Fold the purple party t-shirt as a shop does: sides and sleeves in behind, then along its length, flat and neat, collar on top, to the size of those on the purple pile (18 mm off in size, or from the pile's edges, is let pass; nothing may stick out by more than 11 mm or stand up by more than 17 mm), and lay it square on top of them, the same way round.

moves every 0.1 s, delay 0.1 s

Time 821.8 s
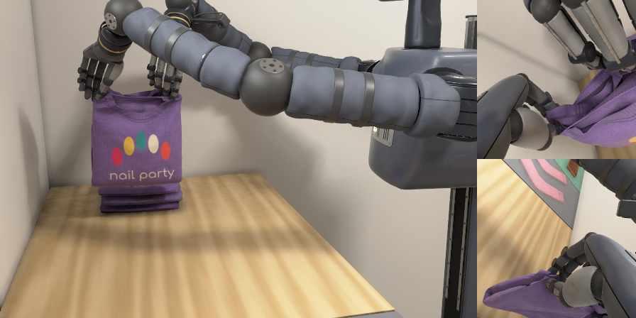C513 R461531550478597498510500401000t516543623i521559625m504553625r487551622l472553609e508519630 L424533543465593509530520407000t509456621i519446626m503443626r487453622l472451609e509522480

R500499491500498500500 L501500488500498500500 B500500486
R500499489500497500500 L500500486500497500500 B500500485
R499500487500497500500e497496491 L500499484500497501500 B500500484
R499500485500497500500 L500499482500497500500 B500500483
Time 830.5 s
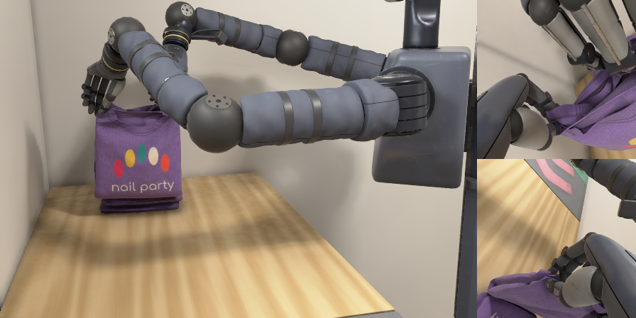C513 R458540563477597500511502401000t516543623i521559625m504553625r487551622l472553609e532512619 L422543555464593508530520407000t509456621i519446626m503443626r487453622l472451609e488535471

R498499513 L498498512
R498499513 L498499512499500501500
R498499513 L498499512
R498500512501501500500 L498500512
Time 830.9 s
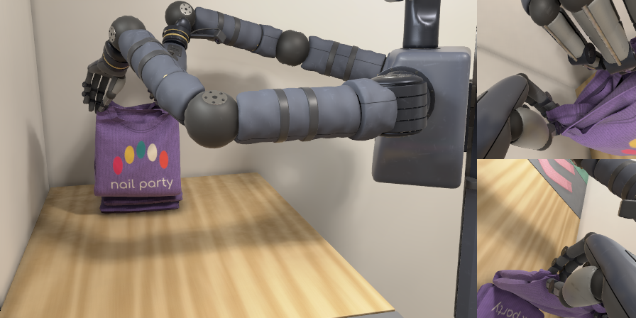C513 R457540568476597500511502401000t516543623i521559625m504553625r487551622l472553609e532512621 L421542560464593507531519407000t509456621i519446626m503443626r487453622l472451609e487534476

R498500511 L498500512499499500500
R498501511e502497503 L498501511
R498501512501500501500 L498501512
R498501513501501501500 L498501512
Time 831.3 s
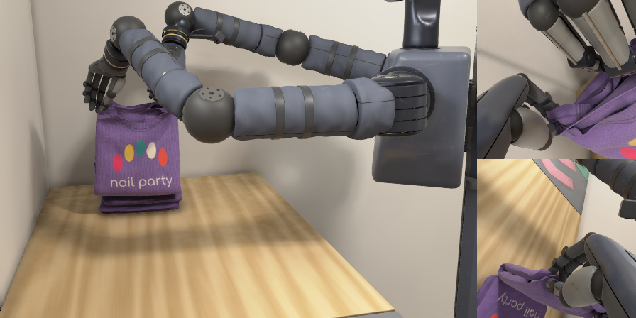C513 R456540573476597501510504401000t516543623i521559625m504553625r487551622l472553609e532511622 L420542565464593506532518407000t509456621i519446626m503443626r487453622l472451609e486533481

R498502512 L498501512499499501500
R498502512501501500500 L498502511
R498502512 L498502512
R498502512 L498503511499500500500
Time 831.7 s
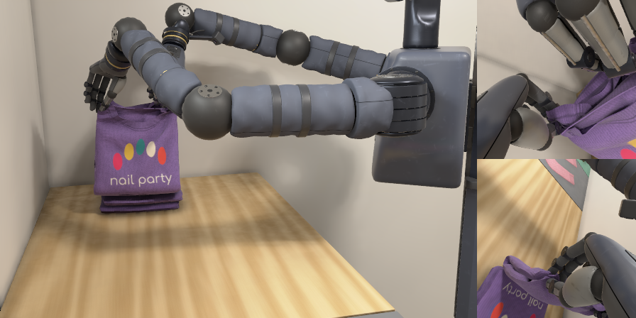C513 R455541579476597503508505400000t516543623i521559625m504553625r487551622l472553609e533512625 L419543570463593505532517407000t509456621i519446626m503443626r487453622l472451609e485533485

R498503511501500501500 L498503511
R498503511 L498503511499499501500
R498503511501501500500 L498502511
R498503511501501500500 L498503511
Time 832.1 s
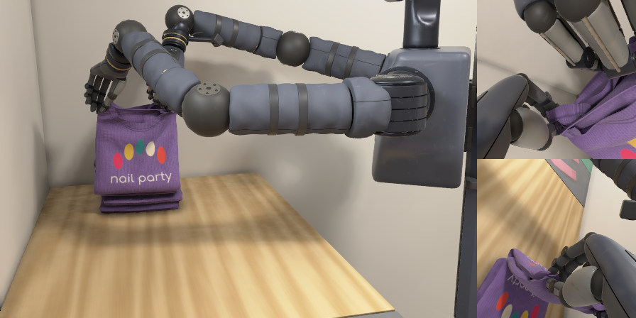C513 R454542584475597504508506401000t516543623i521559625m504553625r487551622l472553609e533512626 L418545575463593503533516407000t509456621i519446626m503443626r487453622l472451609e485533490

R498504511502501501500 L498504511
R498505511 L498505510
R499505511 L499505510500499501500
R499505511501500500500e501501503 L499506510e500497508
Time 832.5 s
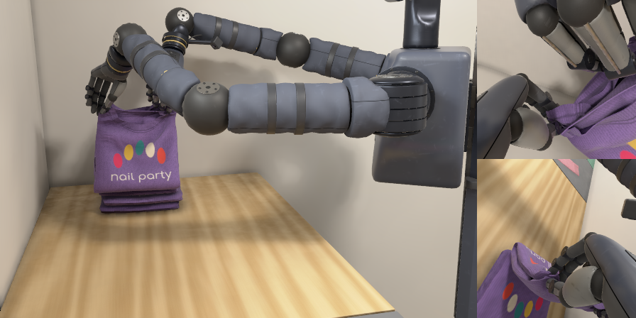C513 R453544588474596506507508401000t516543623i521559625m504553625r487551622l472553609e533513628 L417546580463593503533516407000t509456621i519446626m503443626r487453622l472451609e484533495

R498506510502500501500e500503503 L498505510
R498505509 L498504509499500500500
R499505507501501500500 L499504508
R499503505 L499503506500500501500
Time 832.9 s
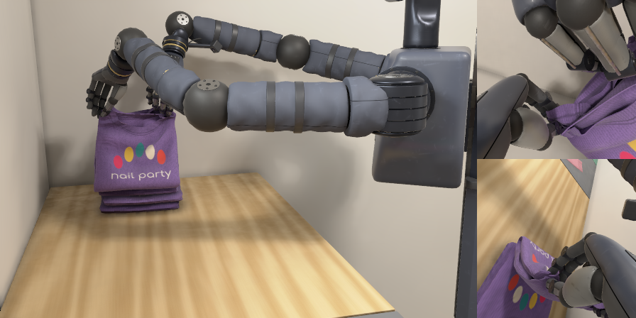C513 R452547593473596508506510401000t516543623i521559625m504553625r487551622l472553609e534515629 L416549584463593502534515407000t509456621i519446626m503443626r487453622l472451609e484532498

R500502503 L500502503
L500501501
hold
hold
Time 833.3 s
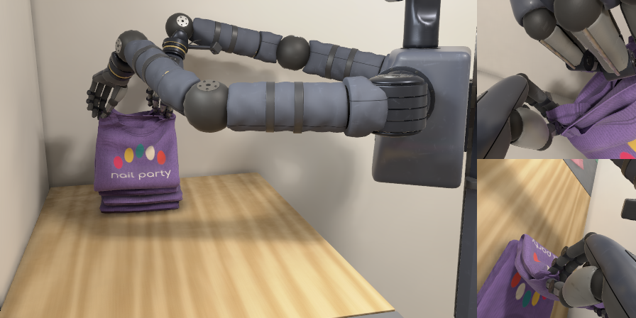C513 R452548594474596508506510401000t516543623i521559625m504553625r487551622l472553609e534515630 L415550585462592502534516407000t509456621i519446626m503443626r487453622l472451609e484532500

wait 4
R500500502 L500500501
R499501503 L500500503
R499502505 L500501505500499500500
R499502507501501501500 L499502506
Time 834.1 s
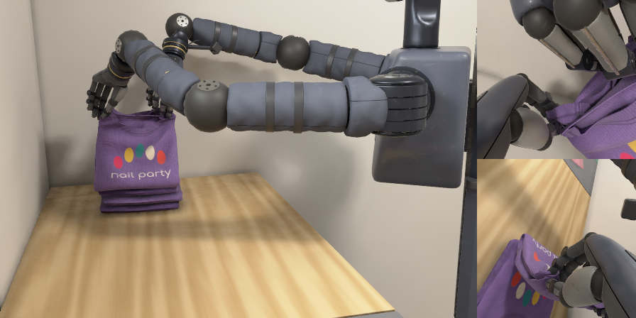C513 R451548595474596508506510401000t516543623i521559625m504553625r487551622l472553609e534515630 L415550585462592502534516407000t509456621i519446626m503443626r487453622l472451609e484532500

R498503508 L498503507
R498504509 L498503508
R498504509501500500500 L498504508
R498504509 L498504508
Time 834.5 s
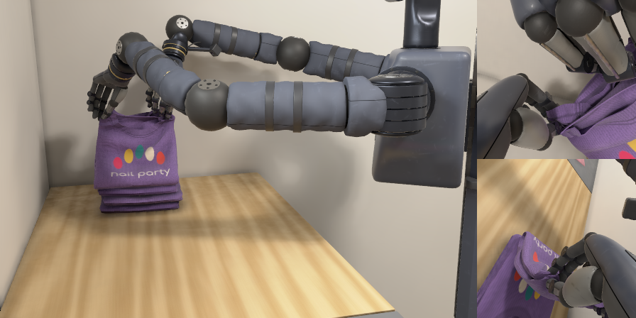C513 R451549598473596509505511401000t516543623i521559625m504553625r487551622l472553609e534516630 L415551589462592502534516407000t509456621i519446626m503443626r487453622l472451609e485532504

R498504508501501501500 L499504508500500501500
R498504508501501501500 L499504507
R499505508 L499504507
R499505507501500500500 L499505508500499500500
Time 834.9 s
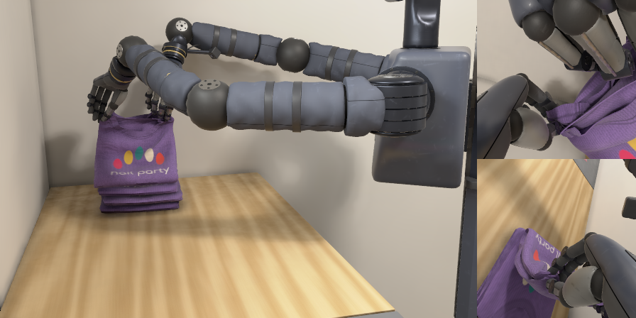C513 R450551602472595511504513401000t516543623i521559625m504553625r487551622l472553609e534517631 L414553592461592502534516407000t509456621i519446626m503443626r487453622l472451609e485533507

R499505507502501501500 L498505507
R499505506 L498505506
R499506506 L499505506500500501500
R498506506501500501500 L499505506
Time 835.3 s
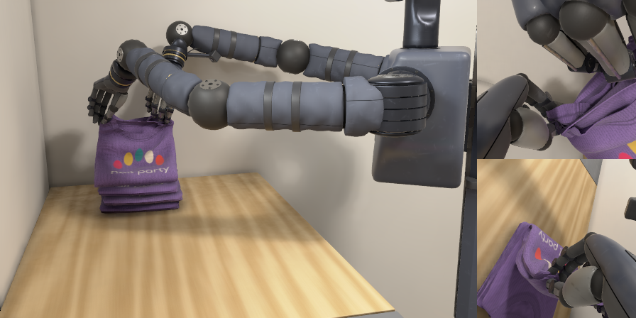C513 R449553605471595513503514401000t516543623i521559625m504553625r487551622l472553609e534518632 L413555595461592501535516408000t509456621i519446626m503443626r487453622l472451609e485533510

R498506507 L498505506
R499506506501501500500 L499506506500499501500
R499507506501501500500 L500506506
R499507506 L499506506
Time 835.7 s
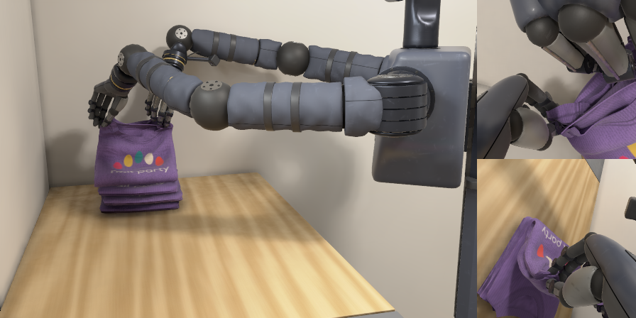C513 R448556607471595514503516401000t516543623i521559625m504553625r487551622l472553609e534519633 L412558597460592501535516408000t509456621i519446626m503443626r487453622l472451609e486534513

R499507506501500501500 L498507505
R499507505502501501500 L499508506500500501500
R499508505 L499507506
R499508505 L499507505
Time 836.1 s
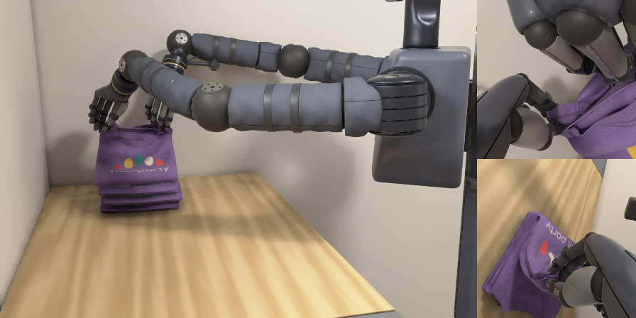C513 R447559610470594516502518402000t516543623i521559625m504553625r487551622l472553609e534521634 L412561600460591501536517408000t509456621i519446626m503443626r487453622l472451609e486535516

R499509505501500501500 L499508504
R499509504 L500508504500500501500
R500508504501500500500 L500507504
R500506503501501500500 L500506504
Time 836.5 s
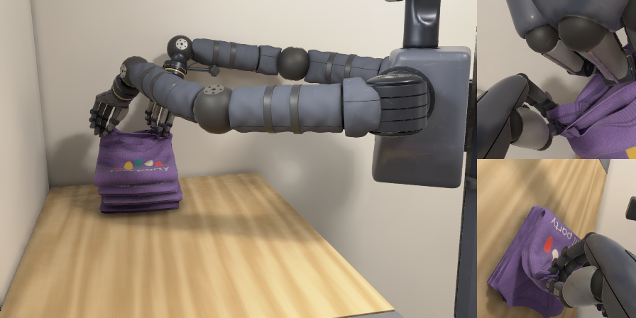C513 R447563612469594518501519402000t516543623i521559625m504553625r487551622l472553609e535523635 L411564602459591501536517408000t509456621i519446626m503443626r487453622l472451609e487537518

R500504502 L499505502
R500503501 L499503501
hold
hold
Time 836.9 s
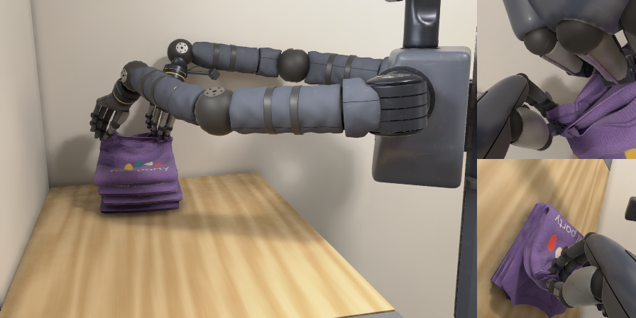C513 R447566613470593519500520402000t516543623i521559625m504553625r487551622l472553609e535524636 L411566603458591501535517408000t509456621i519446626m503443626r487453622l472451609e487538519

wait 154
R501498499 L501498499
R501495497 L502496497
R502492495500499500500e500493499 L502493495
R503490493499499500500e500493500 L502491494
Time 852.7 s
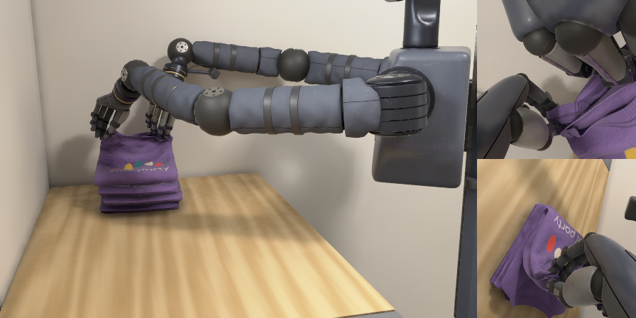C513 R447564612470593518501520402000t516543623i521559625m504553625r487551622l472553609e535524636 L411565602459591501535517408000t509456621i519446626m503443626r487453622l472451609e487538518

R503488492e502493501 L503489492
R504487492498500499500 L504487491500500499500
R504487491498499499500 L503487490
R503486489498499499500 L503487491
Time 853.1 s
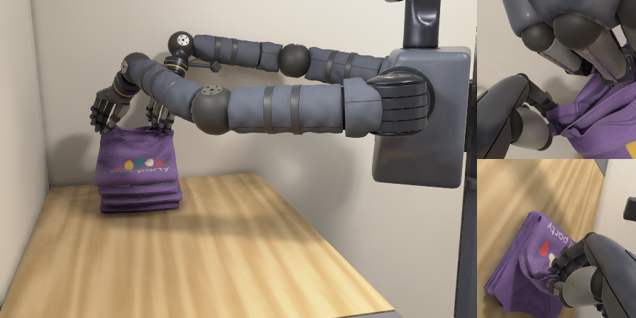C513 R448559609470594516502517402000t516543623i521559625m504553625r487551622l472553609e535521636 L413561599459591501536517408000t509456621i519446626m503443626r487453622l472451609e486536514

R503487489 L503488490
R503487490499499499500 L503488490500501499500
R503487489498499499500 L503489489
R503487489 L503488490
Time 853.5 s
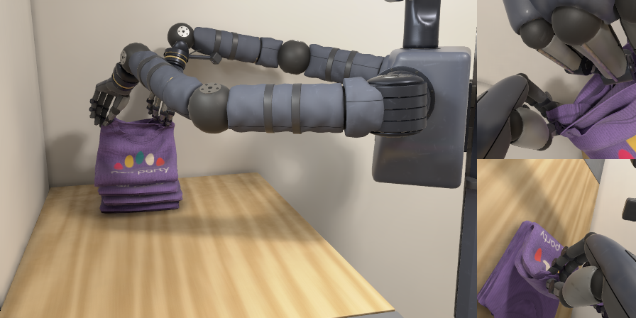C513 R450555605471595514503516401000t516543623i521559625m504553625r487551622l472553609e535518634 L414556595460591501535517408000t509456621i519446626m503443626r487453622l472451609e485535510

R503488489498500499500 L503488489
R503487489498499499500 L503487489500501499500e498493489
R503487489 L502488489e500493489
R503488488498499500500 L502488488e499493489
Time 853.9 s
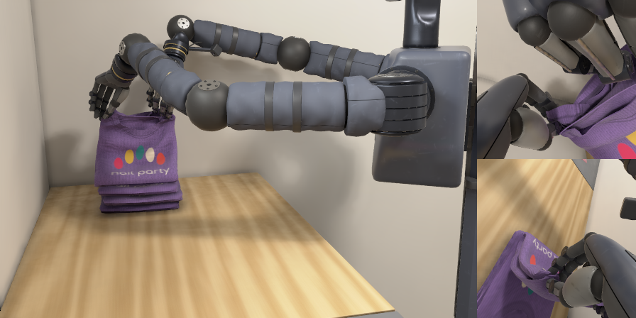C513 R451548599472595511504513401000t516543623i521559625m504553625r487551622l472553609e534516632 L415550590461592502534516408000t509456621i519446626m503443626r487453622l472451609e485533505

R503489488498499499500 L502489488
R502488488498499499500 L502488488501501500500
R503489487 L503490488501501499500
R503490487498500499500 L502491487
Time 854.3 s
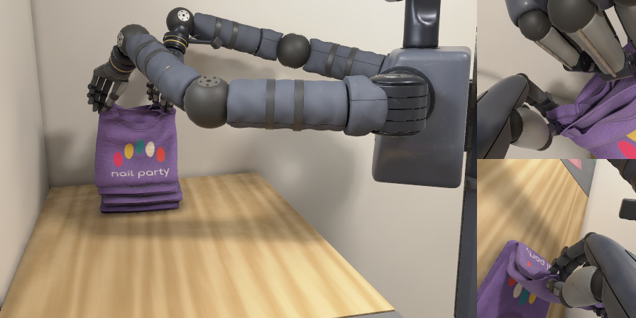C513 R452544594473596508506510401000t516543623i521559625m504553625r487551622l472553609e534514629 L416546585461592503534517407000t509456621i519446626m503443626r487453622l472451609e484531500

R503491487 L503491487
R503491487499499499500 L503492487501501499500
R503491486 L503491486
R503491485499499500500 L503492485
